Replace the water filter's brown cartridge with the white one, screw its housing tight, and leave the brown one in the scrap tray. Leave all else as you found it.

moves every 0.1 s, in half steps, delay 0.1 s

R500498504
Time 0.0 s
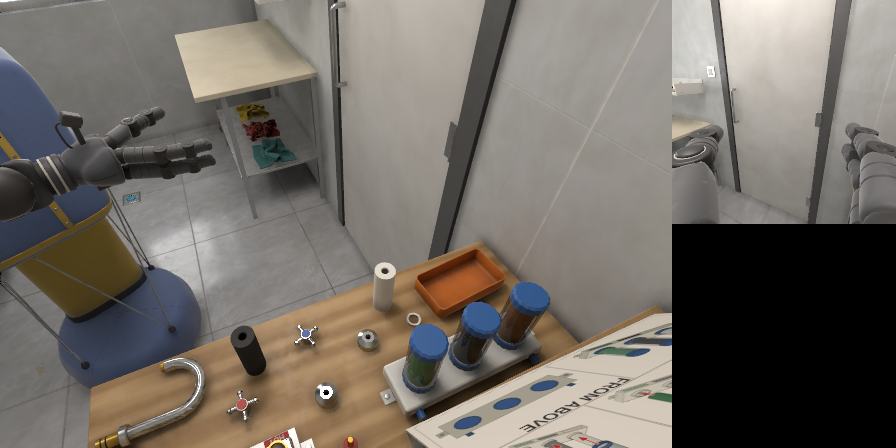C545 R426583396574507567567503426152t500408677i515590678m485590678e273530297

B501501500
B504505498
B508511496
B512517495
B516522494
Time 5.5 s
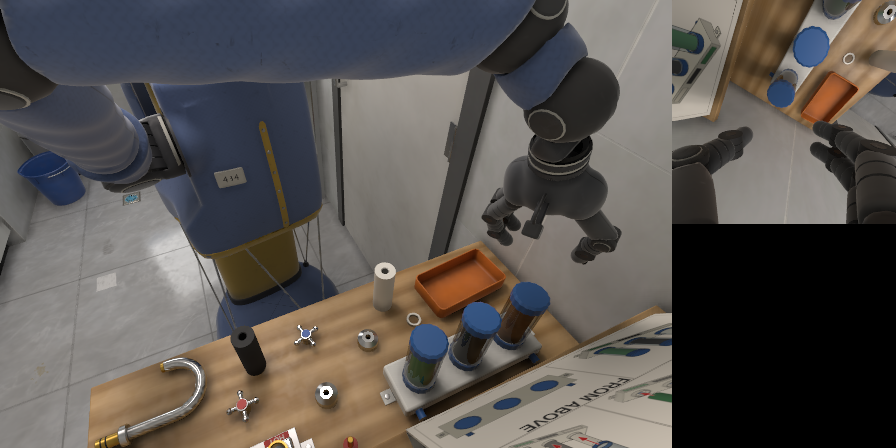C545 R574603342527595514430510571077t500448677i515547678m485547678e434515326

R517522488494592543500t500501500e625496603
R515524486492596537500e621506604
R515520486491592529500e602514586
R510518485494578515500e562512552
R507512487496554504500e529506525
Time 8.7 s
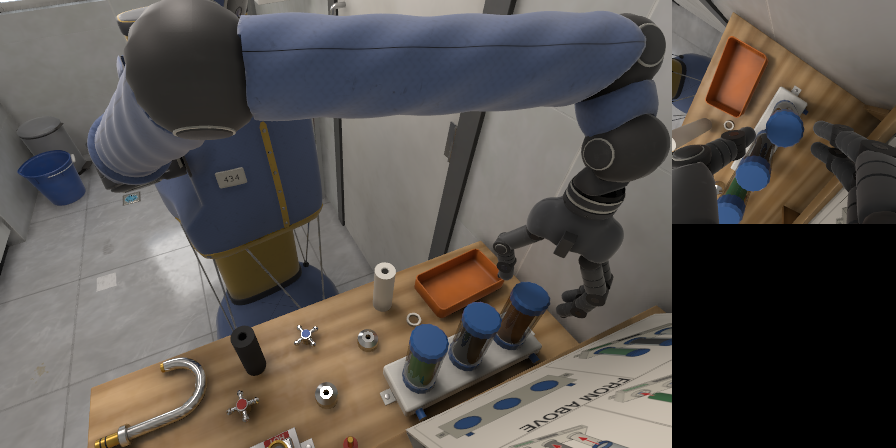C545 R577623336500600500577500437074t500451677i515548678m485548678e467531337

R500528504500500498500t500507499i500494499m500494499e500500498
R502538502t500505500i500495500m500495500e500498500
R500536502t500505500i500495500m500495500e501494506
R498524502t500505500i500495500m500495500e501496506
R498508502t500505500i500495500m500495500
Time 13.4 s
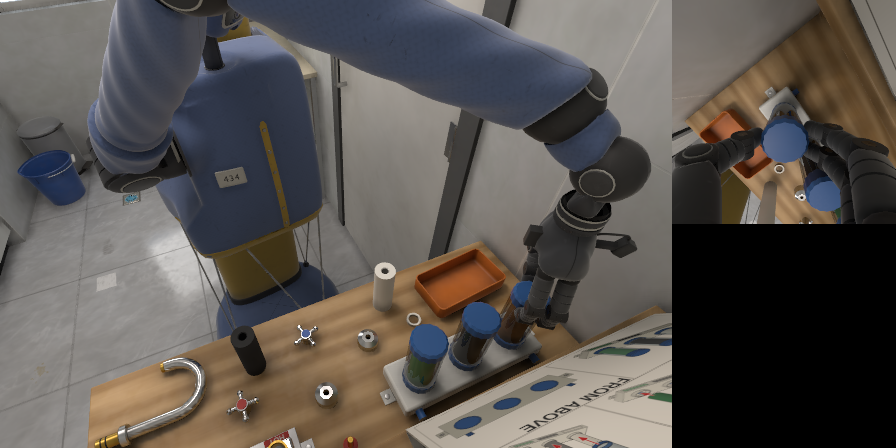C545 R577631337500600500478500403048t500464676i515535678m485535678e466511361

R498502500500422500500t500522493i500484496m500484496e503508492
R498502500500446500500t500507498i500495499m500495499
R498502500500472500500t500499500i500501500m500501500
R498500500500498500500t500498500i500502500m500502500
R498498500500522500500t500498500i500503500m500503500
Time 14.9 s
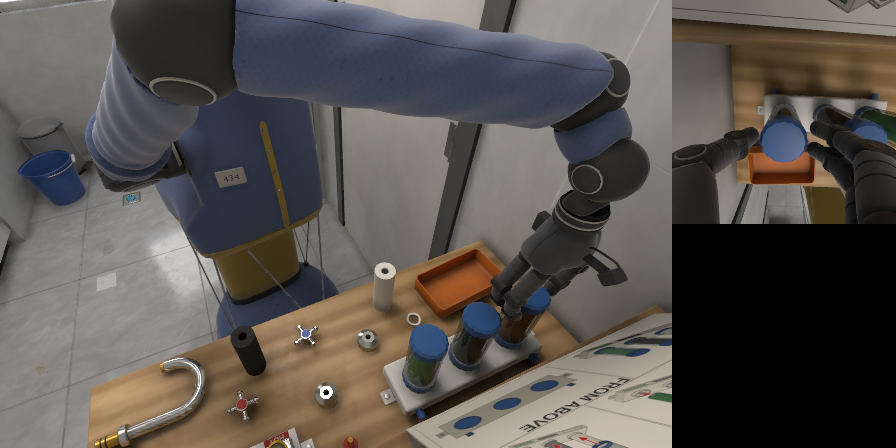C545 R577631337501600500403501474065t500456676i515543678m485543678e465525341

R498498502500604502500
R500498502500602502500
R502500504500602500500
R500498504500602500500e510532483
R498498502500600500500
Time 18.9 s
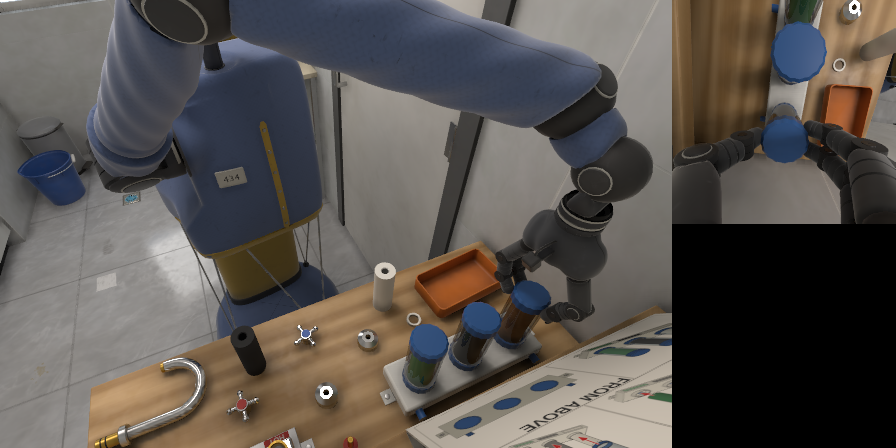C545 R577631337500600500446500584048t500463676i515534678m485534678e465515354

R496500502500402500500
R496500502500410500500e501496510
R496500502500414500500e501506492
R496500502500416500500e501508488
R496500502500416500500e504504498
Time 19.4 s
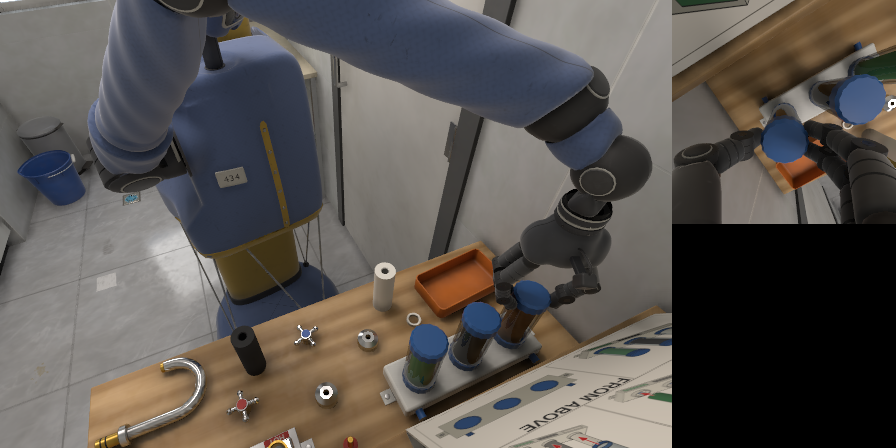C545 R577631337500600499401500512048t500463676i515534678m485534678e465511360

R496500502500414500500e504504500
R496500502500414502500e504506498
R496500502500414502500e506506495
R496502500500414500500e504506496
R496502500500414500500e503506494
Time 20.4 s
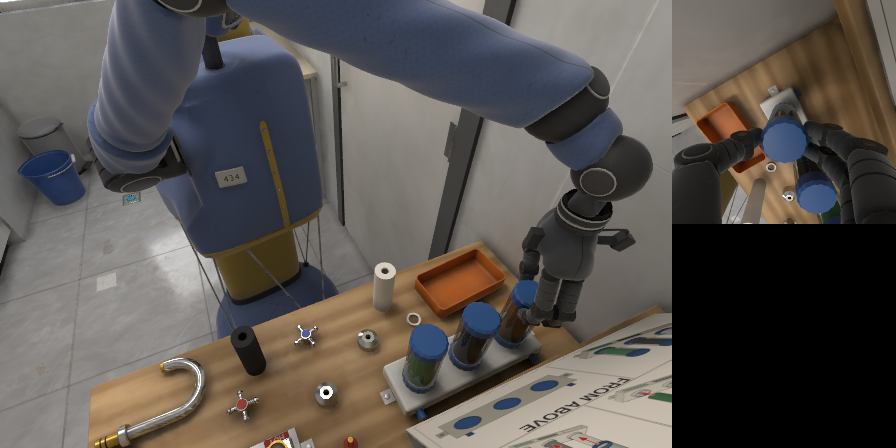C545 R577630337500600500492500400048t500463676i515534678m485534678e465511360

R496502500498436500500t500513497i500491498m500490498
R498502500500462500500t500499500i500500501m500501500e506508495
R498500500500488500500t500498500i500501500m500502500
R498498500500510500500t500497500i500502500m500502500e504516477
R498496502500546500500t500497500i500504500m500504500e502522466
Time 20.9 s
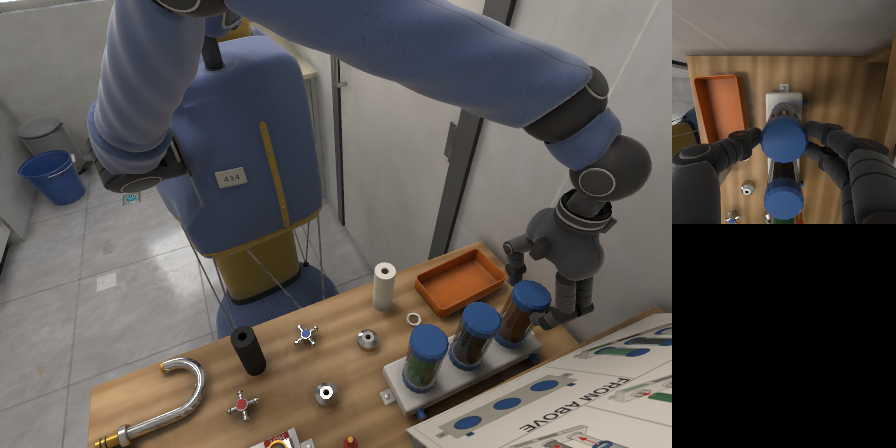C545 R577630337500600500531500405053t500460676i515536678m485536678e465511360

R498498502500584500500t500495500i500507500m500506500
R500498502500606500500t500495500
R500496502498612500500t500498500m500504500
R500498502498612500500
R498500504500610500500
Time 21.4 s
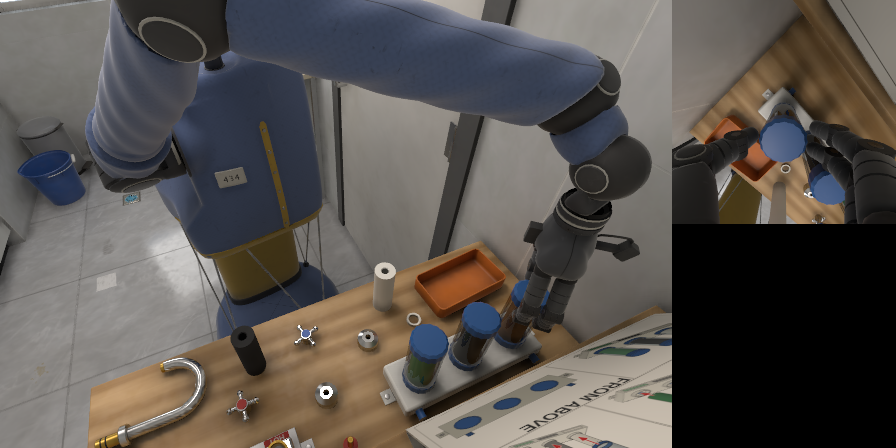C545 R577630337501600499450500414065t500455676i515543678m485542678e465517350

R500498502500604500500
R500498502500594500500e512532477
R500498504500590500500
R498498502500596500500
R498498502500602500500
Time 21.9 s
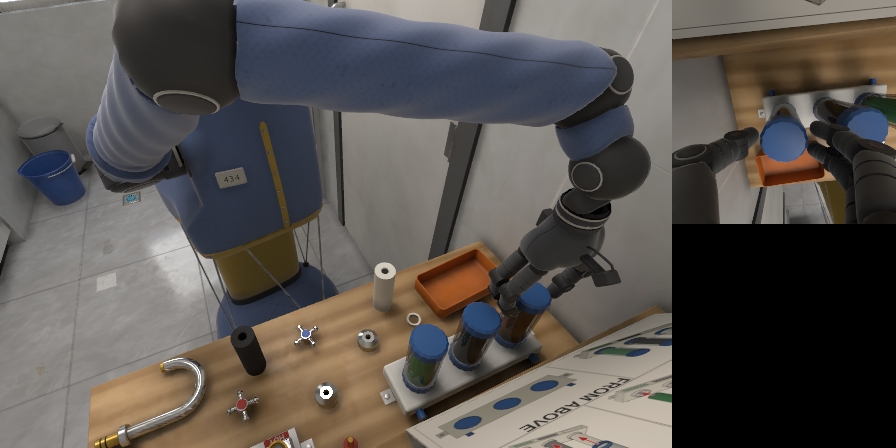C545 R577630337501600500401501488065t500456676i515543678m485543678e465526340

R500498502500602502500e514534480
R500498502500602502500
R500498504500602500500
R500498502500602500500
R498500502500600500500
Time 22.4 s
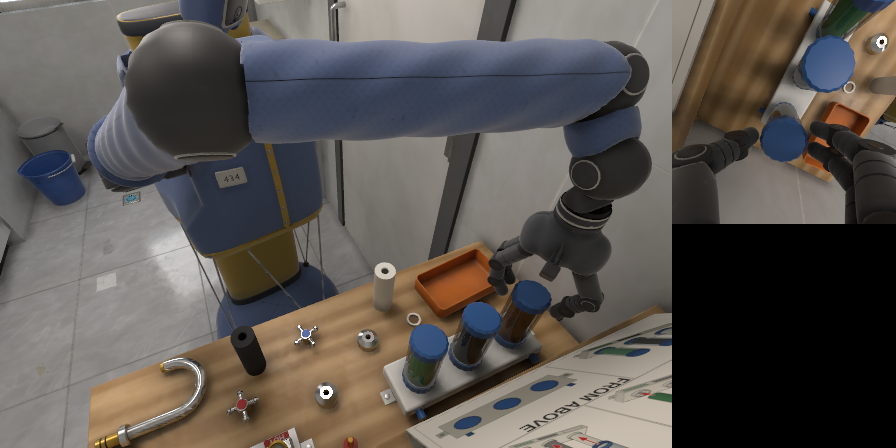C545 R577630337501600500433501575065t500456676i515543678m485543678e467535333

R498500504500598500500e511528487
R500498502500596500500e510518495
R500496502500596500500e508510499
R500498504500598500500e508506501
R498498502500598500500e506504501
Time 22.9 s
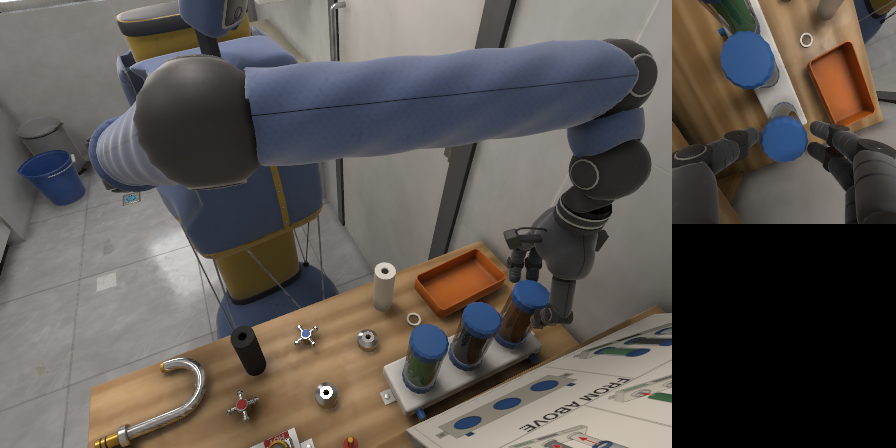C545 R577630337501600500518500598065t500456676i515543678m485543678e468540330

R498498502500596500500e506504501
R498498502500596500500e504504502
R500498502500598500500e504504502
R500498502500598500500e504504502
R500498502500596500500e504504502
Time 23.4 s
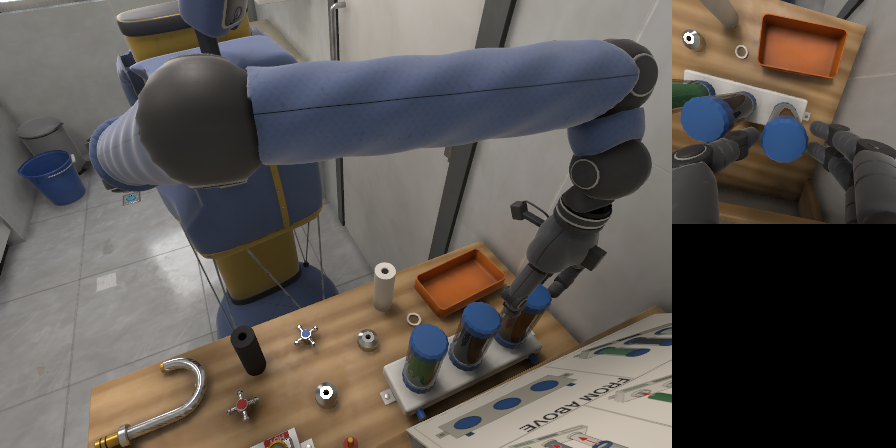C545 R577630337500600499589500546065t500456676i515543678m485543678e468540330

R498498502500596500500e502506500
R498498502500598498500e502506496
R500498502500596498500t500502500i500498500m500498500e502504498
R500498502500568500500t500505500i500495500m500495500e502498504
R498498504500532500500
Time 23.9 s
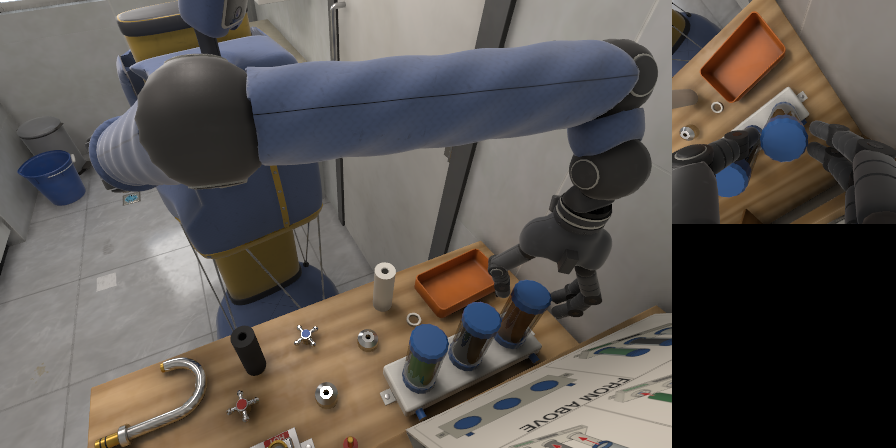C545 R577630336500600499592499461063t500457676i515542678m485542678e468540330

R498496504500510500500t500505500i500495500m500495500e500496504
R500498502t500505500i500495500m500495500e502498504
Rt500505500i500495500m500495500e502502502
Rt500499500i500495500m500500501
Rt500509498i500494499m500494499
R500496502500494500500t500521494i500486496m500485496e501496506
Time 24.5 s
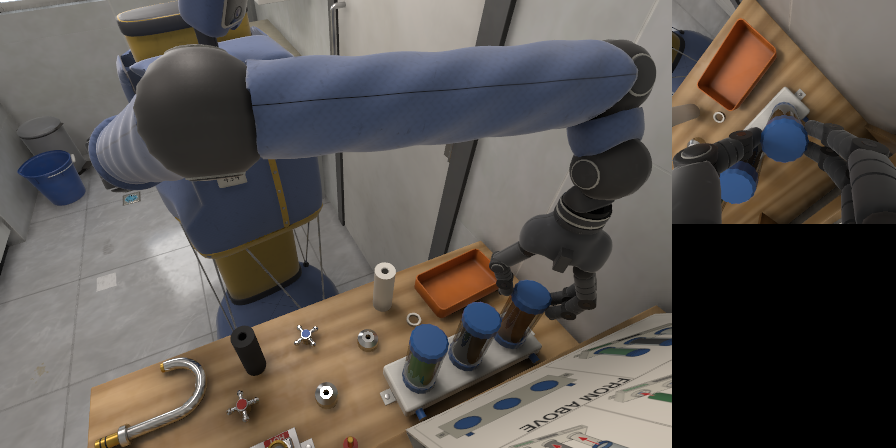C545 R577630337500600500589500453053t500461677i515536678m485536678e468539331

R498494502500484500500t500531489i500478493m500477493e499484512
R498492502500454500500t500531490
R500492502500418500500t500531489i500477493m500477493
R500492502500400500500e499470526
R500492502500398500500e497464530
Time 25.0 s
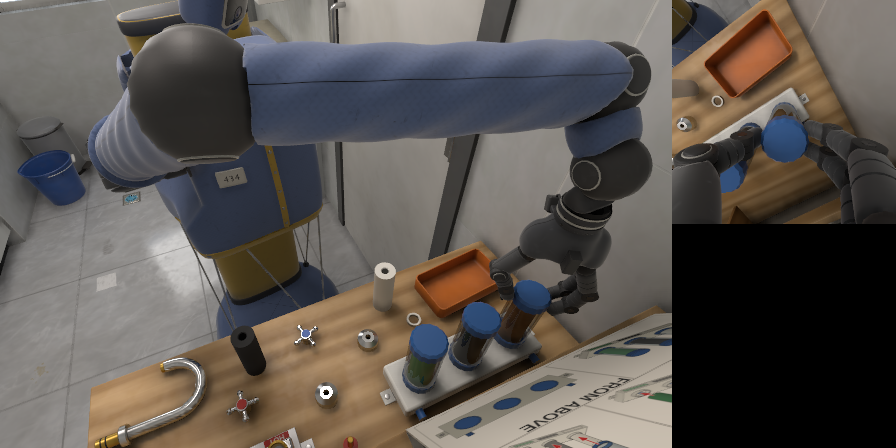C545 R577630337500600500599500486049t500463676i515534678m485534678e467534334

R500492502500396500500t500531490e499466530
R500492502500392500500e499468532
R500492502500392500500e498466536
R498492504500392500500
R498494504498392500500
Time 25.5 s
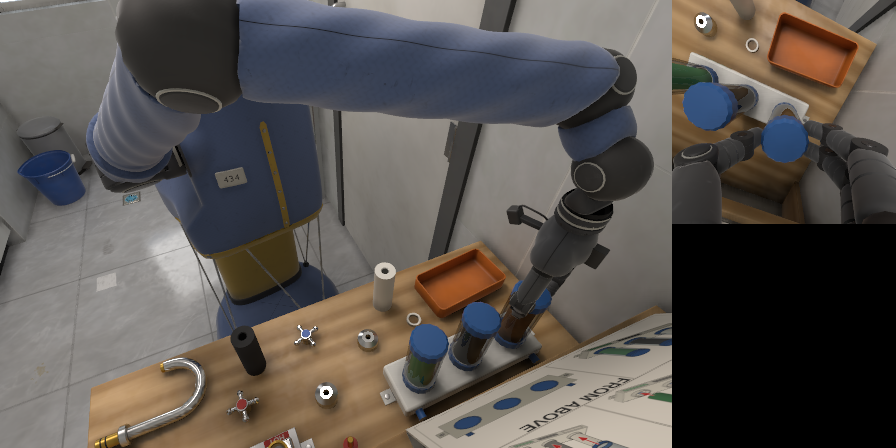C545 R577630336500600500567500574048t500463676i515534678m485534678e466525342

R498494504500392500500
R498494504500392500500e500468540
R498494504500392500500
R498494504500392500500
R498494502500392500500
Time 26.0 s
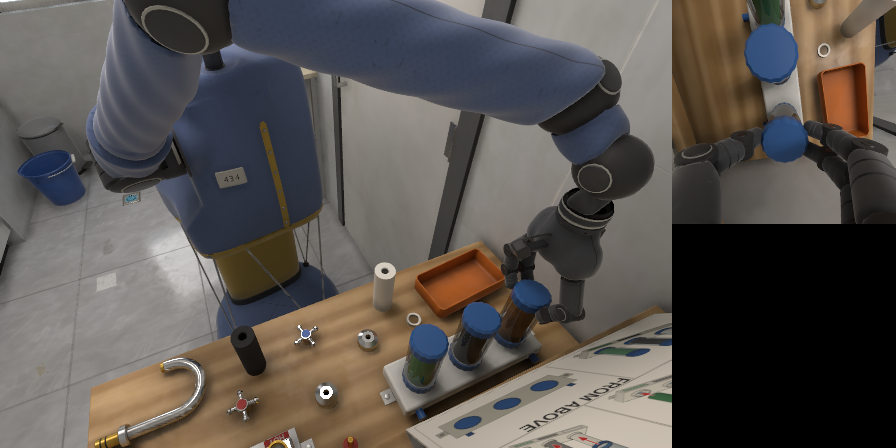C545 R577630336500600499473500596048t500463676i515534678m485534678e465515353

R496496502500398500500
R496496502500408500500e502490520
R496496502500414500500e500498504
R496496502500416500500e502504496
R496496502500418500500e501506492
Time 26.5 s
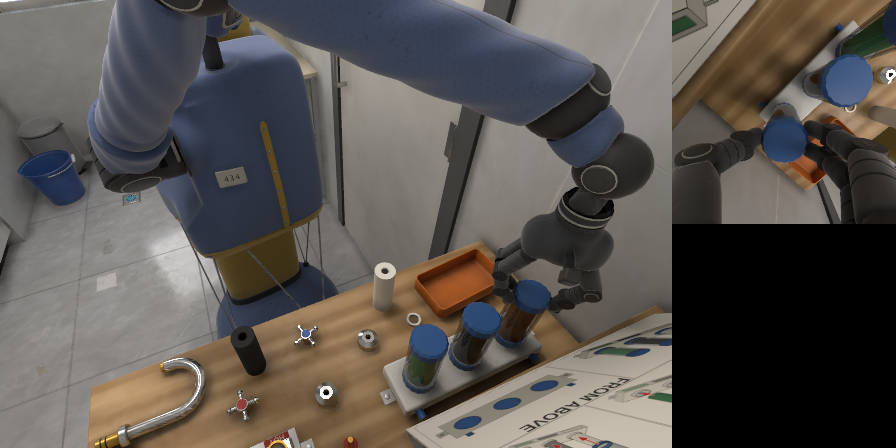C545 R577630337500600499407500537048t500463676i515534678m485534678e465510360

R496496502500418500500e504504500
R496496502500418502500e504504502
R496496502500416502500e506506497
R496496502500416500500e503506494
R496496500500418500500e503506494
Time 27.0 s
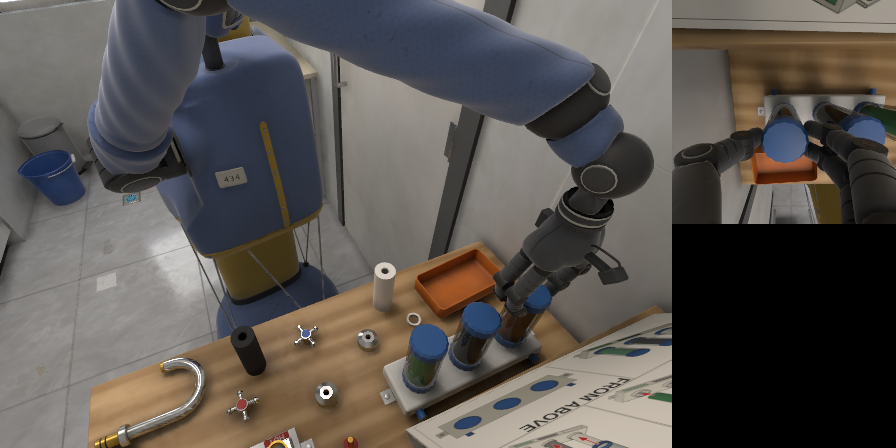C545 R577630337500600499408500462048t500463676i515534678m485534678e465510360

R496496500500418500500e506506497
R496496500500418502500e506504501
R496496500500416500500e506504501
R498498502500416500500e506506497
R498500500498418500500e506508495
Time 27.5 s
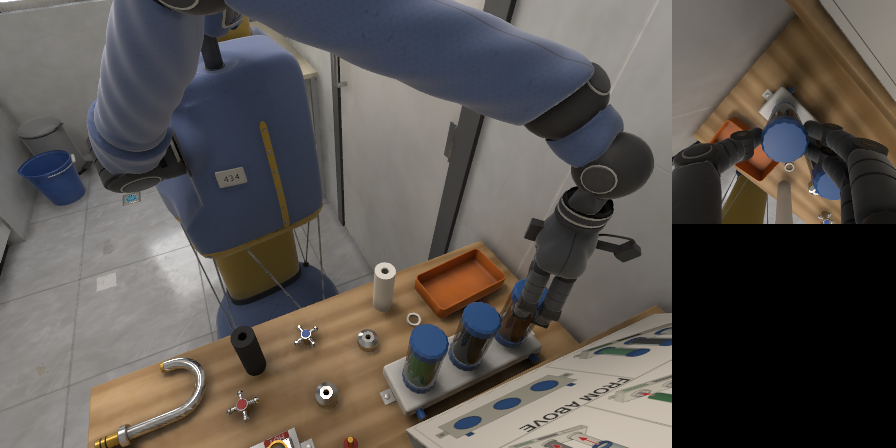C545 R577629337500600500461500408048t500463676i515534678m485534678e465510360

R500498502498420500500e508508495
R500492502498436500500e506506497
R498486502500456500500e505500506
R498488502500478500500e505500508
R498494502498492500500e507502505
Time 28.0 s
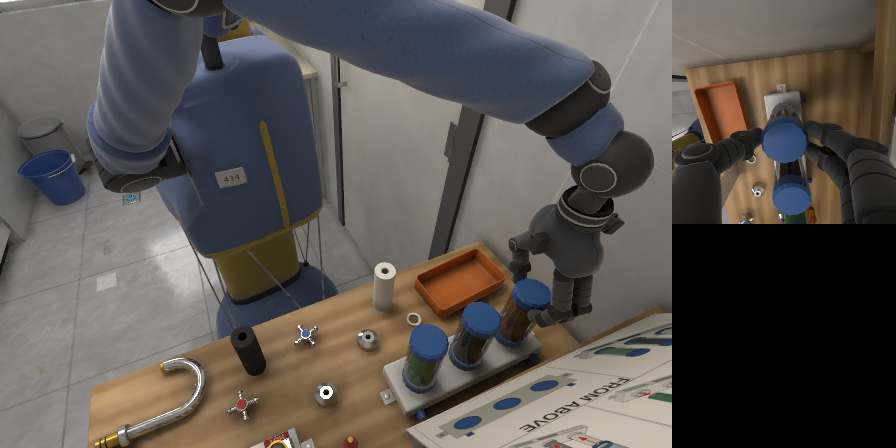C545 R577629337501600500523500403048t500463676i515534678m485534678e464510360

hold
hold
hold
Re504514481
R500498502e504524465
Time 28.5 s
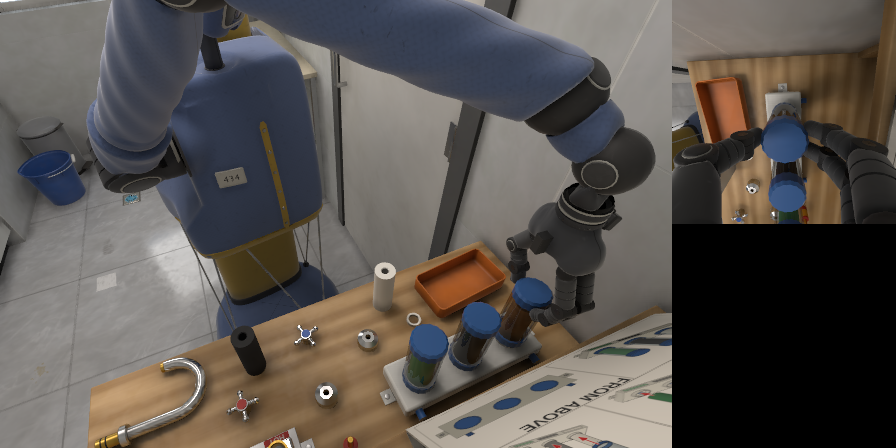C545 R577628337500600499527499404048t500463676i515534678m485534678e464510361

Re506530459
Re506530461
Re506532463
Re508534463
R500494502e511534467
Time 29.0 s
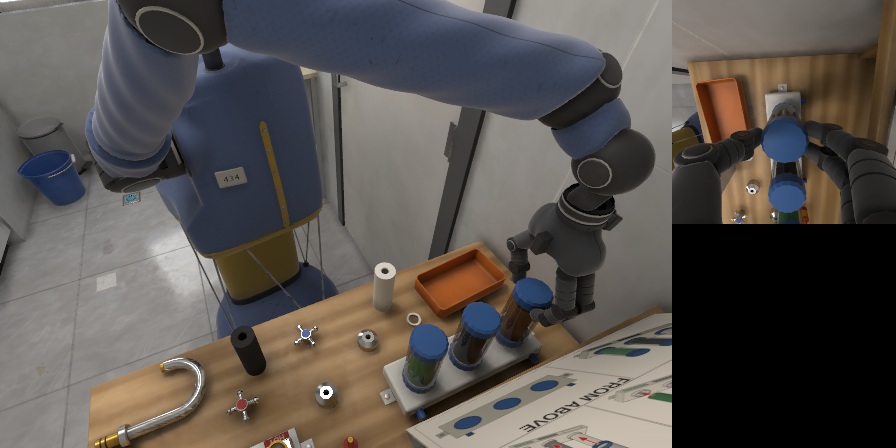C545 R577628337501600499527499404048t500464676i515534678m485534678e464516351

R500470502e507514489
R498442502
R499412506
R498396504
R500392502
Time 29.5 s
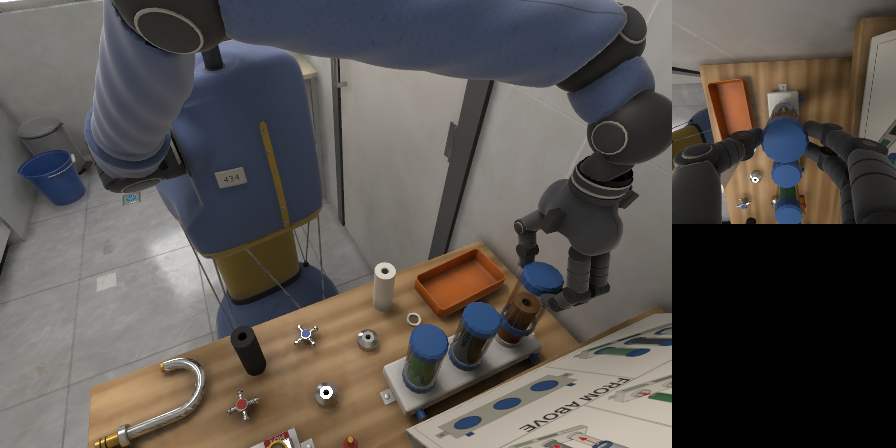C545 R577614337501600499527499404048t500464676i515534678m485534678e463515351

R498394502e502458572
R480410518500502502500e479446571
R453430535e453440549
R426464540500504500500e426448504
R407494538500504500500e412464465
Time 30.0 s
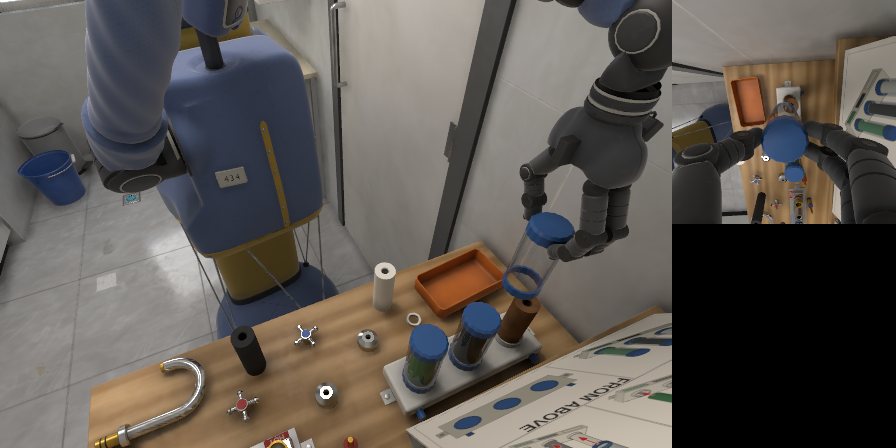C545 R571592342500600499525499403048t500464676i515534678m485534678e457501367

R398516529502506500500e408478445
R398524523502506500500e409486441
R399530515500506502500e413492439
R398532509500506502500e417498440
R400536502502506502500e418502442
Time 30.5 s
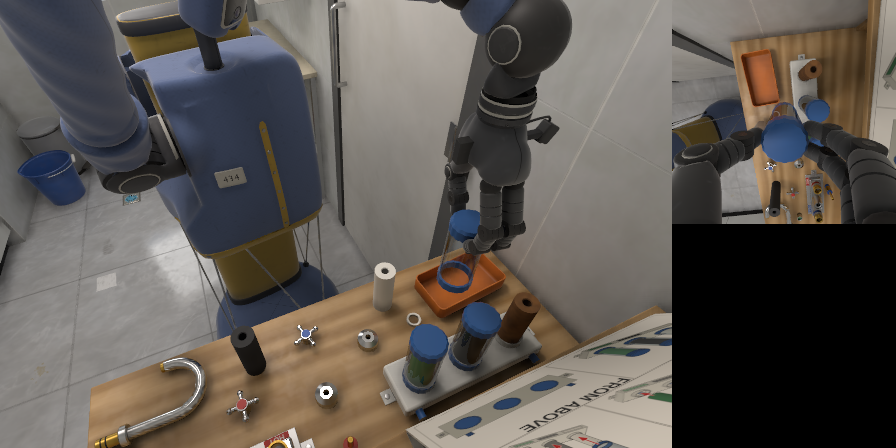C545 R544598347501600499520498402048t500464676i515534678m485534678e432494354

R401538494502506502500e418508446
R404538488500506502500
R406538484500506502500
R409540477
R410542469502504502500e428528443
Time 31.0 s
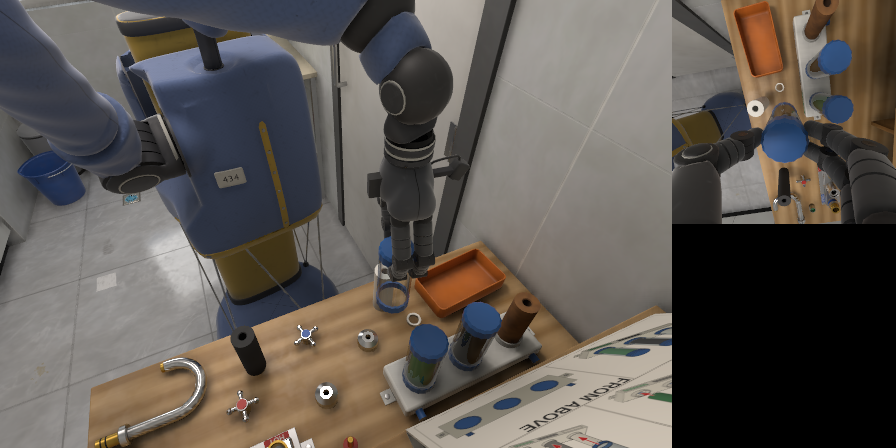C545 R517608344501600499515499401048t500464676i515534678m485534678e409495340

R416546463500506502500e431534441
R421548456500506502500e436532450
R437556454e451532459
R453564457500502500500e470534459
R475566474
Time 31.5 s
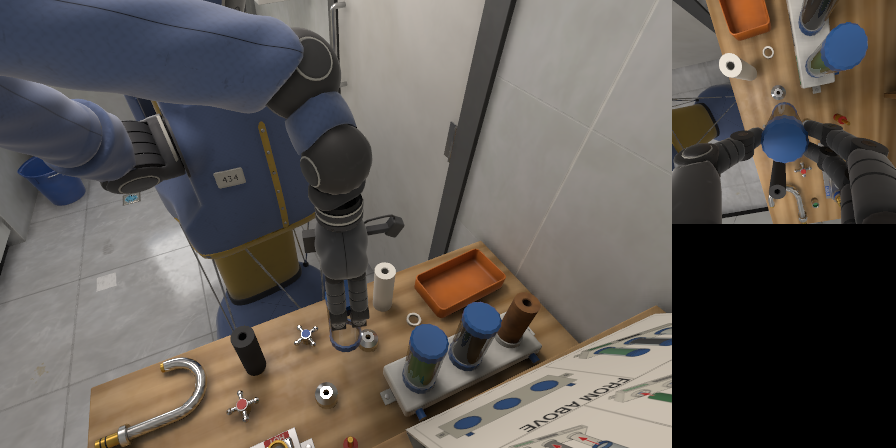C545 R497623332501600500511500401048t500464676i515534678m485534678e390503327

R491558493
R500534502
R500508504
R498498504
hold
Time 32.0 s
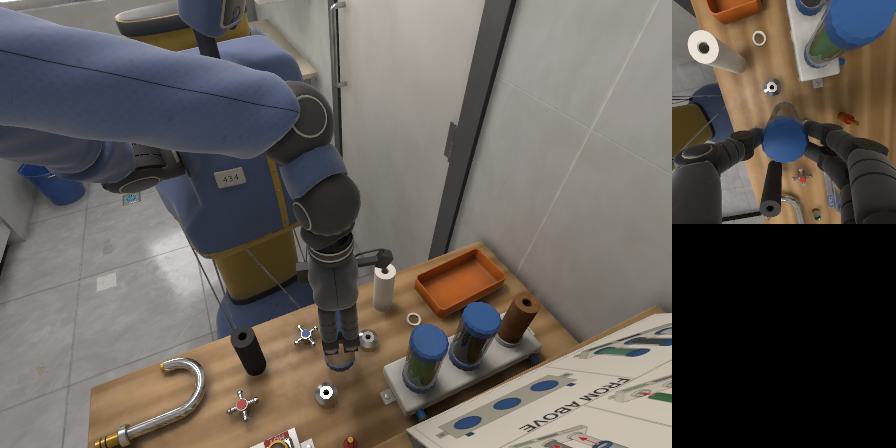C545 R495633330501600500511500401048t500464676i515534678m485534678e390508321

R500500502
R502512502
R502526502
R500530502
R500524504t500525492i500482495m500481495
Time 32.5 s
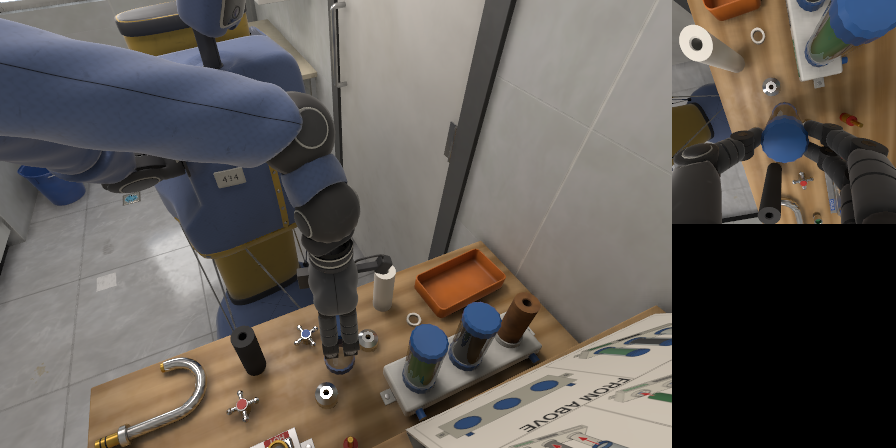C545 R495638330501600500511500401048t500464676i515534678m485534678e391510319

R500512504t500510498i500493499m500493499
Rt500499500i500501500m500501500
Rt500498500i500502500m500502500
Rt500497500i500502500m500502500
Rt500496500i500503500m500503500
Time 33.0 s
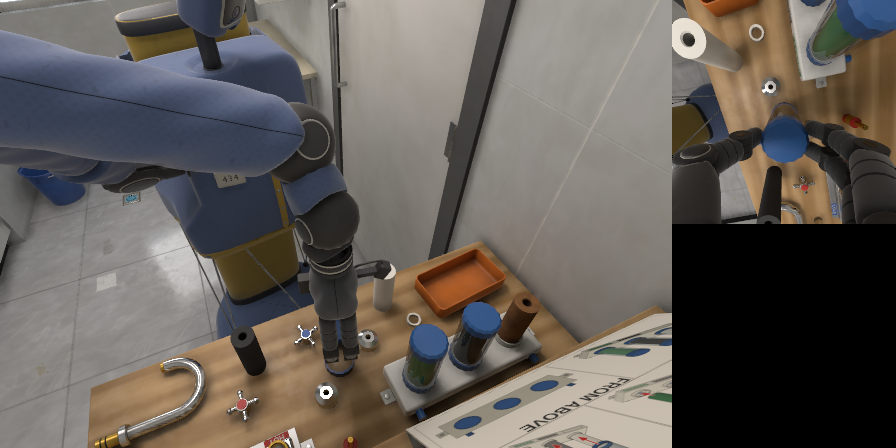C545 R495640330501600500511500401053t500461676i515537678m485537678e392512318

Rt500493500i500507500m500506500
Rt500495500i500506500
hold
hold
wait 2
R500468502t500501500i500499500m500499500
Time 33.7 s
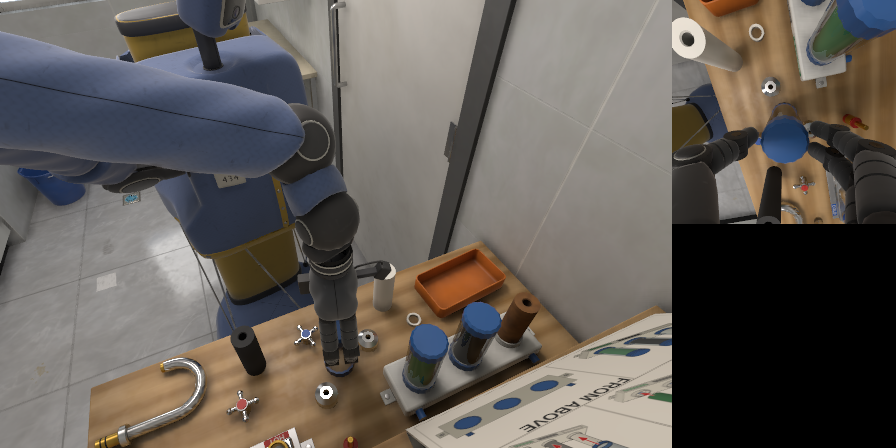C545 R495640330501600500511500401066t500455676i515543678m485543678e392512318

R504438504t500508499i500494499m500494499e483474526
R523418506501498494500t500503500i500497500m500497500e481472528
R547418507503496490500t500508499i500493499m500494499
R573436504504492483500t500517497i500486498m500486498
R593460506504490481500t500499501i500501501m500501501
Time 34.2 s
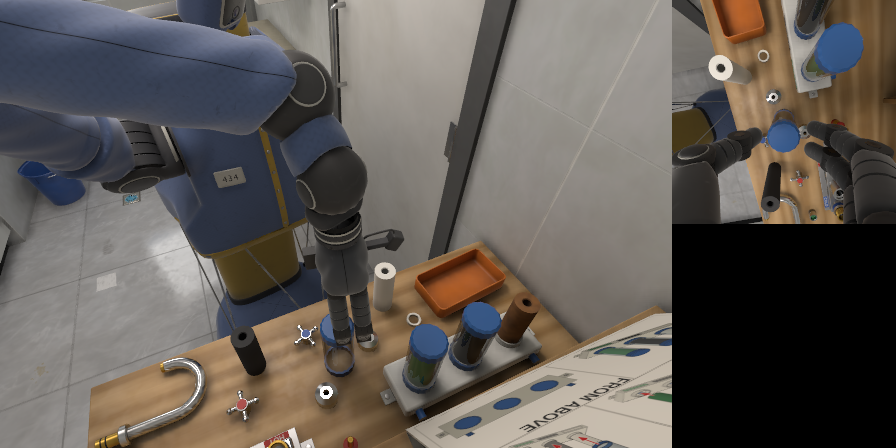C545 R501623330506600501513500401052t500463675i515537677m485537677e389506323

R603476507506490477500
R606484511505490475500t500490502e527530473
R606488509505490473500i500503500e527534471
R606492511507488473500e528540465
R606496509507488471500
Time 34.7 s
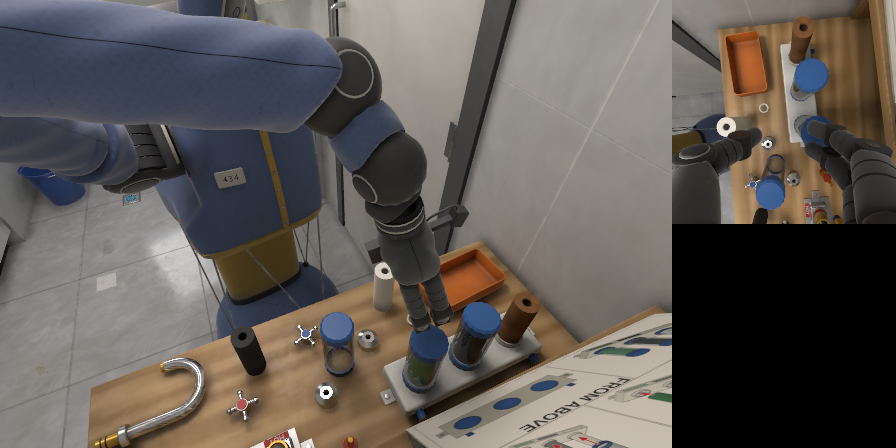C545 R529618332526596508523502403057t500460677i515539678m485539678e397511319

R606500509507490471500
R608502509507490473500
R608504509505490475500
R606512509505490475500
R600522510504492477500
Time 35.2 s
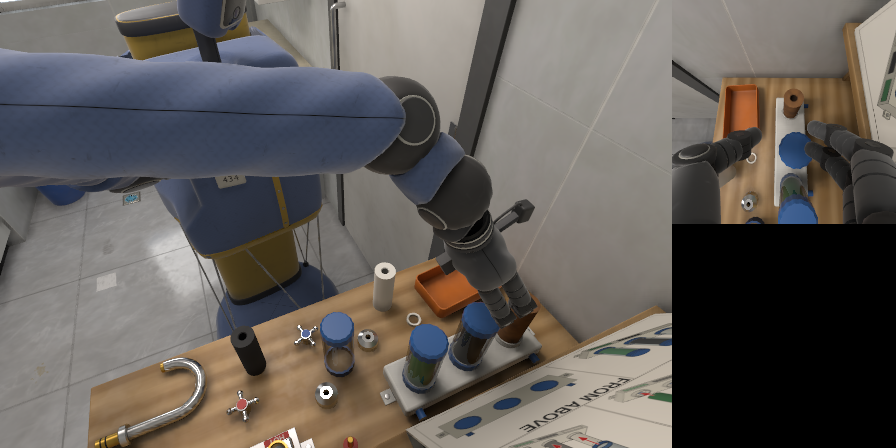C545 R558618334544588517533501406058t500459677i515540678m485539678e409523311

R573536508504496483500
R545542507503498488500
R519528504
R504510504
R500500504500500498500e500502498
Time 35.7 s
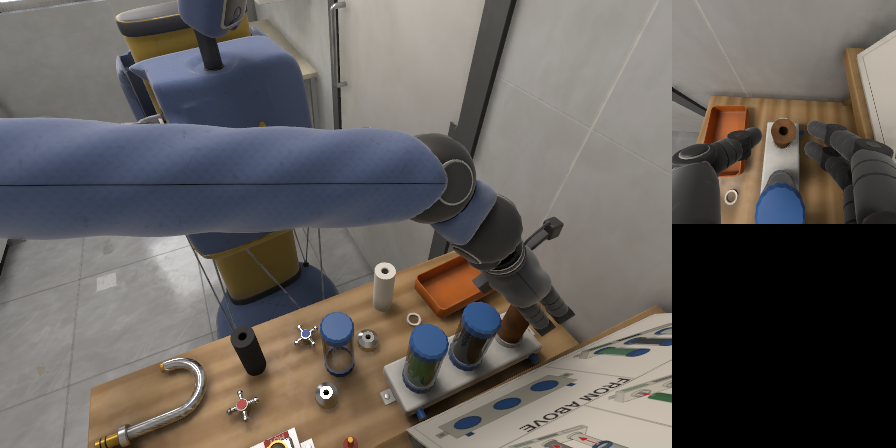C545 R572626334553582521536500407058t500459677i515540678m485539678e418534305

hold
hold
hold
hold
hold
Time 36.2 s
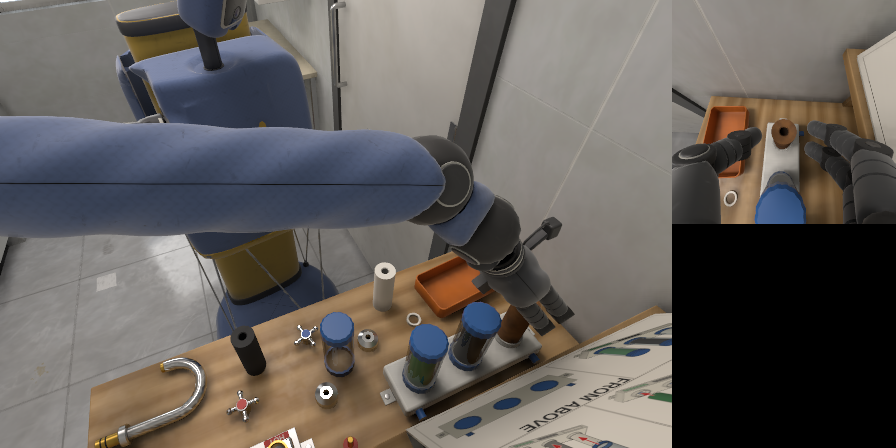C545 R572626335553582521537500407058t500459677i515540678m485539678e418533305

R500500502
hold
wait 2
R509516509
R518534514500498500500t500504500i500496500m500495500
R519550512t500505500i500495500
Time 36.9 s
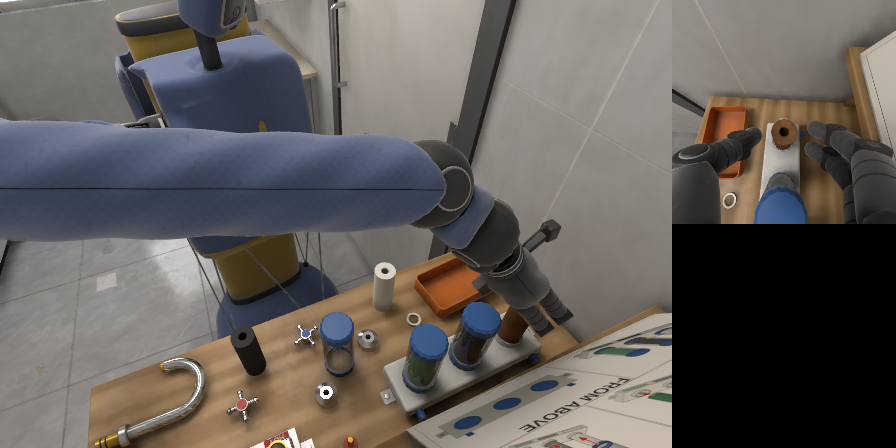C545 R573629335553582521537500407058t500460677i515540678m485539678e419534305

R515554508t500505500i500495500m500495500
R509546507t500505500i500495500m500495500
R505532506t500505500i500495500m500495500
R502514504t500505500i500495500m500495500
R500506504t500505500i500495500m500495500
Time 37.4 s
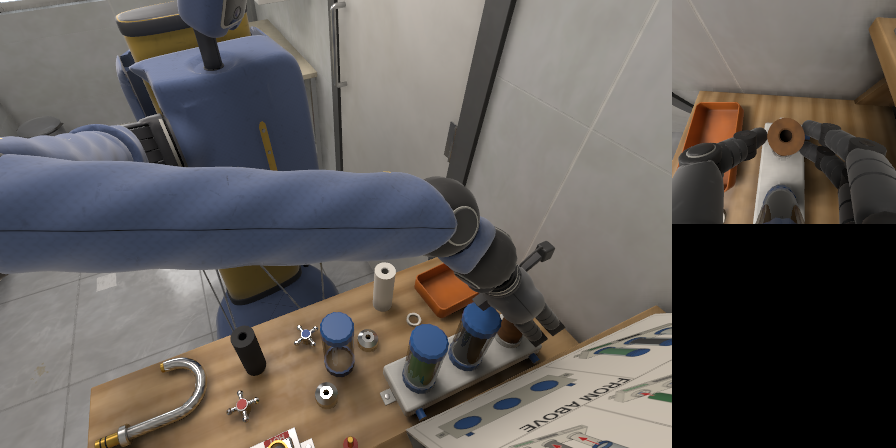C545 R576641337553582521537500407041t500468677i515532678m485531678e425541303

Rt500505500i500495500m500495500
Rt500500499i500495500m500499500
Rt500502499i500499500m500497499
Rt500507498i500497499m500495498
R500494504t500511497i500495498m500492498
R500472504t500511497i500494498m500492498
